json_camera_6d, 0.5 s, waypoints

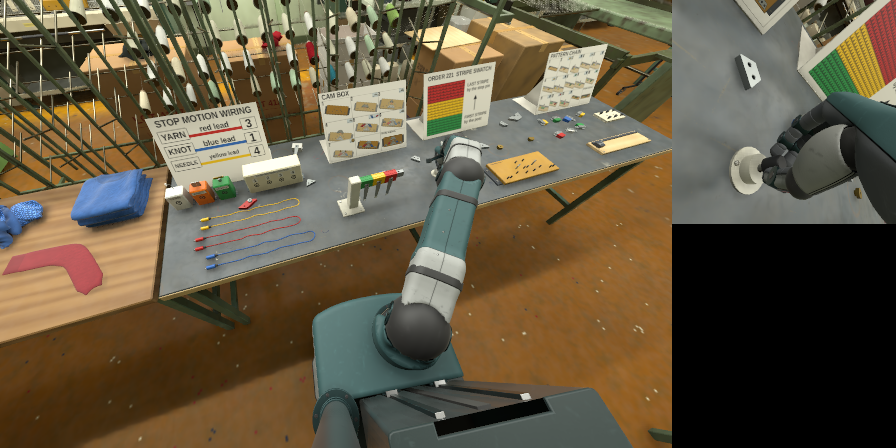R 476 -266 1029, 30 54 79, 4 -83 55, 12, tips 15 35 124, 21 62 125, 4 61 125. Base. Camera 758, 0 -55 -83
{"arm": {"position": [0.476, -0.266, 1.029], "rotation": [-0.953, 0.131, 0.273, 0.044, -0.832, 0.553], "gripper": 0.012, "thumb": [0.015, 0.035, 0.124], "index": [0.021, 0.062, 0.125], "middle": [0.004, 0.061, 0.125]}, "base": [0.000, 0.000, 0.000]}

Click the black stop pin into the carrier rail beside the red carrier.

{"arm": {"position": [0.454, -0.285, 0.978], "rotation": [-0.953, 0.145, 0.264, 0.026, -0.834, 0.551], "gripper": 0.000, "thumb": [0.016, 0.041, 0.122], "index": [0.021, 0.057, 0.124], "middle": [0.004, 0.058, 0.124]}, "base": [0.000, 0.000, 0.000]}
